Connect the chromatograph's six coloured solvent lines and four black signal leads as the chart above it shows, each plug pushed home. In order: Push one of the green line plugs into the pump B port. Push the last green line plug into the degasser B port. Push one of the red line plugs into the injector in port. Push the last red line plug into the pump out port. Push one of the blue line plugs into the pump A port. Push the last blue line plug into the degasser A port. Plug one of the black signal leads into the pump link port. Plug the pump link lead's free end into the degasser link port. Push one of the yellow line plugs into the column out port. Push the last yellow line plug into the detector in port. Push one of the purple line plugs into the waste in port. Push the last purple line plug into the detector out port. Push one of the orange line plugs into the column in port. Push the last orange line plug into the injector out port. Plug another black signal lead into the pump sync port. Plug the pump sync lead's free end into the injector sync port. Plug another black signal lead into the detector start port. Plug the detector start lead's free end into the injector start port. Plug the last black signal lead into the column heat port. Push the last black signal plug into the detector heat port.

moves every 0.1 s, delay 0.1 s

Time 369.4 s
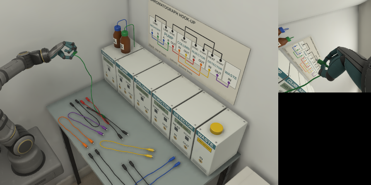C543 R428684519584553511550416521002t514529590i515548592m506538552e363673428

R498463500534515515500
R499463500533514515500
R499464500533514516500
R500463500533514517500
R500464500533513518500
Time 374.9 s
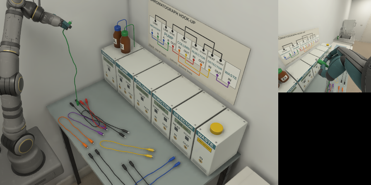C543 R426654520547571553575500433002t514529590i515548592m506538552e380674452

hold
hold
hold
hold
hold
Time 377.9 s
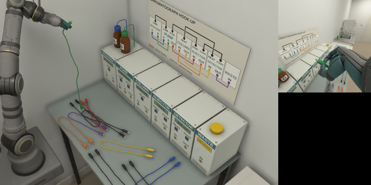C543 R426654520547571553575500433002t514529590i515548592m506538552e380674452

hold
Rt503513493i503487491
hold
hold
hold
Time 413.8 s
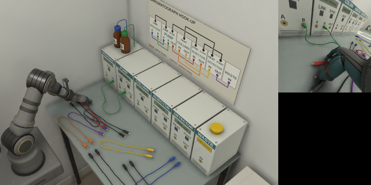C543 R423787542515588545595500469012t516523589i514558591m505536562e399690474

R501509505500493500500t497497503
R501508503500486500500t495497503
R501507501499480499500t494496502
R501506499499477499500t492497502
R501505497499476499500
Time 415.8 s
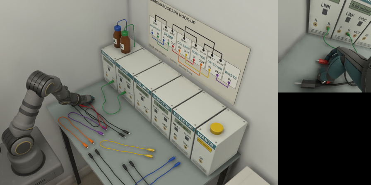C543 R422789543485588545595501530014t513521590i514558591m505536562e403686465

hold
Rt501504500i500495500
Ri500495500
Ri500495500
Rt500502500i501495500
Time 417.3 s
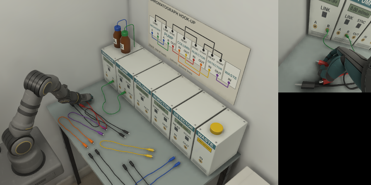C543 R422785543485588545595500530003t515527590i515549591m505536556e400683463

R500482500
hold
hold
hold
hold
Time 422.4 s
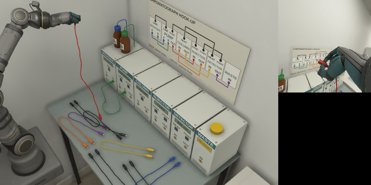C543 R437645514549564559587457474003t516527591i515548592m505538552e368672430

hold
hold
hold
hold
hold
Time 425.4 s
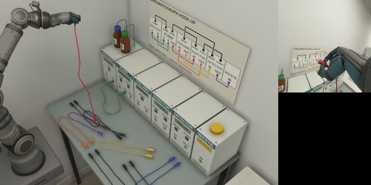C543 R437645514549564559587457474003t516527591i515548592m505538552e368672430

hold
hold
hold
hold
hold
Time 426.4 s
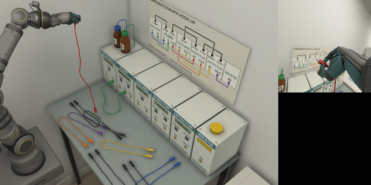C543 R437645514549564559587457474003t516527591i515548592m505538552e368672430

hold
hold
hold
hold
hold
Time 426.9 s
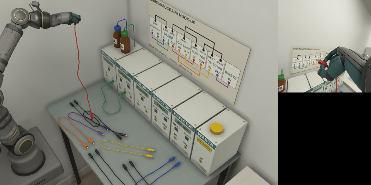C543 R437645514549564559587457474003t516527591i515548592m505538552e368672430

hold
hold
hold
hold
hold
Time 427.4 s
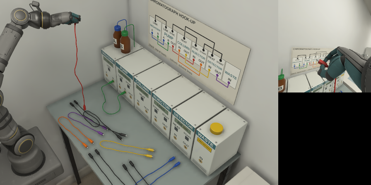C543 R437645514549564559587457474003t516527591i515548592m505538552e368672430

Rt499506497i501493496
hold
hold
hold
hold
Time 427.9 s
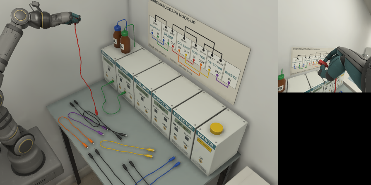C543 R437645514549564559587457474003t514527591i515547592m505538552e368672430

hold
hold
hold
hold
hold
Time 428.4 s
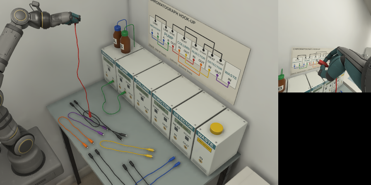C543 R437645514549564559587457474003t514527591i515547592m505538552e368672430

hold
hold
hold
hold
hold
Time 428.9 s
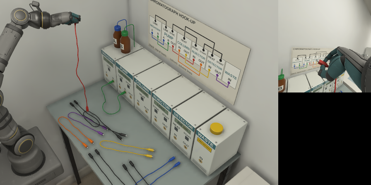C543 R437645514549564559587457474003t514527591i515547592m505538552e368672430

hold
hold
hold
hold
hold
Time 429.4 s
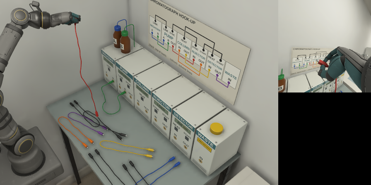C543 R437645514549564559587457474003t514527591i515547592m505538552e368672430

hold
hold
hold
hold
hold
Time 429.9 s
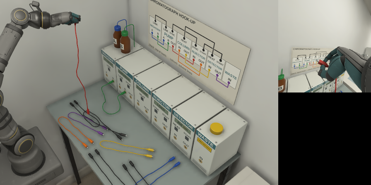C543 R437645514549564559587457474003t514527591i515547592m505538552e368672430

hold
hold
hold
hold
hold
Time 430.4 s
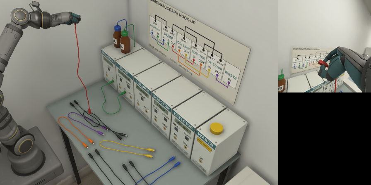C543 R437645514549564559587457474003t514527591i515547592m505538552e368672430

hold
hold
hold
Rt501507497
hold
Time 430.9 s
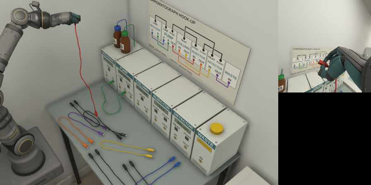C543 R437645514549564559587457474003t514527591i515547592m505538552e368672430

R500500511501500501500
R496501531502499503500
R494502548505497506500
R493504553509495510500t502507497
R493508552512493514500t502509496i502492495
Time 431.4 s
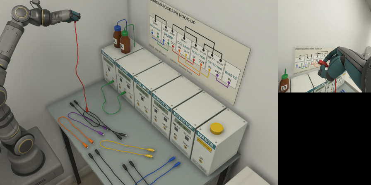C543 R436645523546564561588461474003t514527591i515547592m505538552e373671438

R493512549513493517500t502510495i502490494
R493521548511495519500t501512494i502489493
R493532547507498520500t501513494i502488493
R495544544502502519500t502514493i502487491
R498553539498504518500t502514493
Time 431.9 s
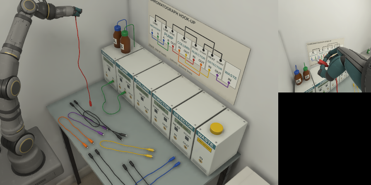C543 R432652542527564572596486476003t515528590i516547591m505538552e380673451

R503552531496505514500i503487492
R508544522496504510500t501510496i502491495
R514531510497503505500t500506498i501494497
R520520498498503502500
R526514487498505499500
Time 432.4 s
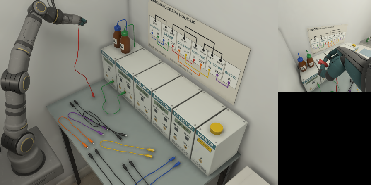C543 R433670552521570568596500471003t515527591i516547592m505538552e384676458

R530514478497510497500
R535516471496514496500
R540520465495517495500
R545524460494518496500
R549528456494517497500
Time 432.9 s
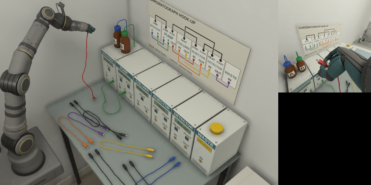C543 R446676543533572561590494457003t515527591i515547592m505538552e384675454

R547529458494515498500
R542528464495512499500
R535526470495510501500
R530524475496508501500
R528523476496507502500
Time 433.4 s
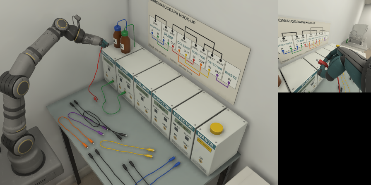C543 R462687529545575549581489443003t515527591i515547592m505538552e385674451

R526524476496506502500
R524526476496505502500
R523527476496505503500
R522527477496505503500
R521528478496505503500
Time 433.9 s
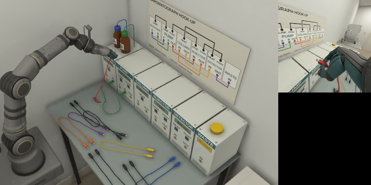C543 R472696520546578541577488437003t515527591i515547592m505538552e386674450

R520529479496504503500
R519530479497504503500
R521535476496505504500
R525544471496505506500
R529553467495506507500
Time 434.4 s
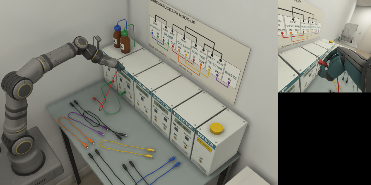C543 R480708512545582535574488433003t515527591i515547592m505538552e389675450

R531559464495506508500
R531562464496506508500
R530564464496506508500
R529565465497505508500
R527567466498505508500
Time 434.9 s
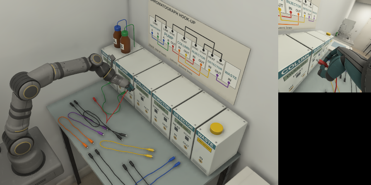C543 R491731499539588526569491429003t515527591i515547592m505538552e397678453

R525567468498505508500t501507497i501494497
R524568472499505508500
R524569476499504508500t501509496i501493496
R524570480500504508500t501510495i502491495
R525565486501503506500t501511494i502490494
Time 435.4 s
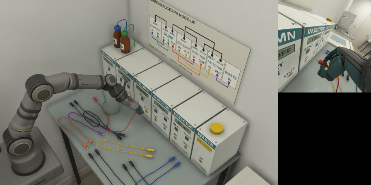C543 R501758488530593522565496424003t515527591i515547592m505538552e409686456

R526556494503502503500t501512494i502489494
R526542502504500499500t502513493i502488492
R525527508504499496500t502514493i501487491
R521515511504498496500i501487492
R516507510503498496500
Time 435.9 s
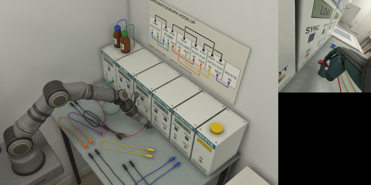C543 R511776487529593524564500423002t515528590i515547591m505538552e419696460

R511502507t501512495i502489494
R506500504t501510495i502490494
Rt501506498i501494497
hold
hold
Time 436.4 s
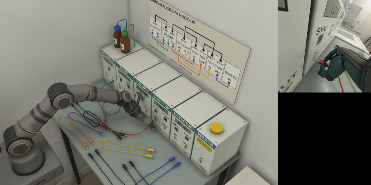C543 R514777489531591527565500424003t515528590i516548592m505538552e421698461

hold
hold
hold
R499499500
hold
hold
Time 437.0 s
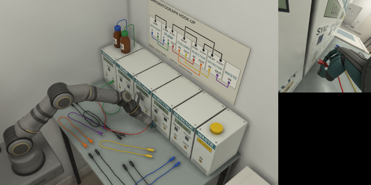C543 R514777490531591527565500424003t516527590i516548592m505538552e421698461

hold
R500500499
hold
R501501499501501500500
R502501499501501499500
R503501500
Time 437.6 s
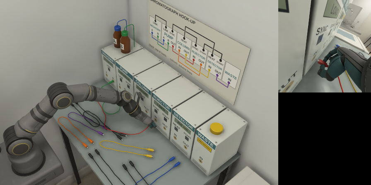C543 R514777489531591527565500424003t516527590i516548592m505538552e421698461

R504501502
R504500502
R504500503500501500500
R503500502
R503500502
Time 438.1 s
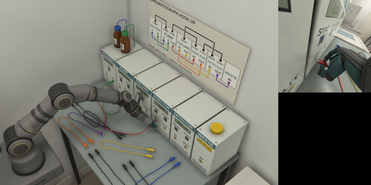C543 R515778490532591527564500423003t516527590i516548592m505538552e422700461

hold
hold
hold
hold
hold
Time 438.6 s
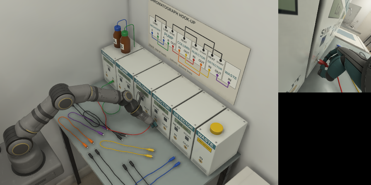C543 R516778490532591527564500423003t515527590i516548592m505538552e422700461

R500499501502501498500
R500498502504503495500
R500497502505505493500
R499496503506506492500t502508496i501492495
R499496503506506492500t502509496i501491494
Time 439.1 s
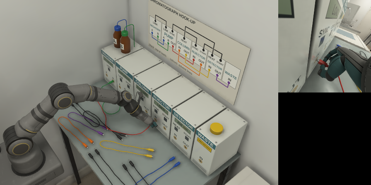C543 R516777491537588529562500421003t515527590i516548592m505538552e420699463

R499497503506505492500t502511495i501489493
R499497502504504494500t502512495i501488493
Rt503513493i502487492
Rt502514493
Rt503514493
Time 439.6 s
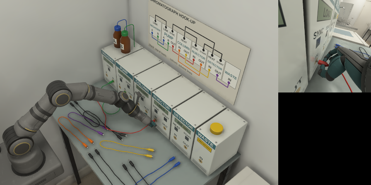C543 R515776492546583532557500418003t515528590i516547591m505538552e418698465

hold
hold
hold
R501499500500499500500t503518489i504483488
R501499501500498501500t503520488
R501499501499497501500i504482487
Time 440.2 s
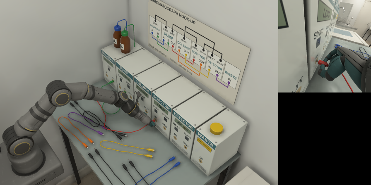C543 R515776492546583532557500418002t516528590i515547591m505538552e418698465

hold
R502499502
hold
R503499503
R503499504
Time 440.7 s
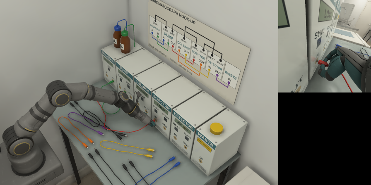C543 R516776492544584532559500419002t515528590i515547591m505538552e419698464

R504499506
R505499507
R506499507
R506499508
R507499508
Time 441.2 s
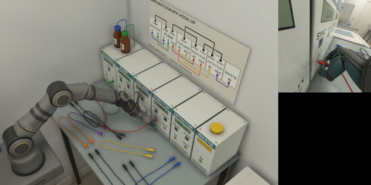C543 R516776492544584532559500419002t514529590i515548591m505538552e419699465

R507499509
hold
hold
R502499504
R501499501
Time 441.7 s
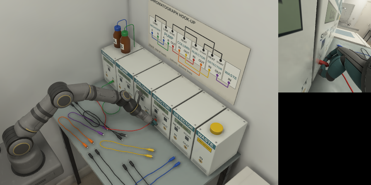C543 R517776493545584532559500419002t514529590i515548592m505538552e420700465

R499499500
R499499499
R499499499
hold
hold
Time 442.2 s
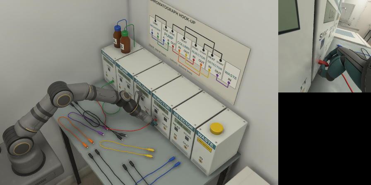C543 R517776493544584532559500419002t515529590i516547592m505538552e420699464

hold
R499499500499500502500t503515492i503485491
R499499500499500503500t501505498i501494498
R500499500498500504500t500499500i500501500
R500499500498500504500t500499500
R499498499497500504500t500498499i500501499
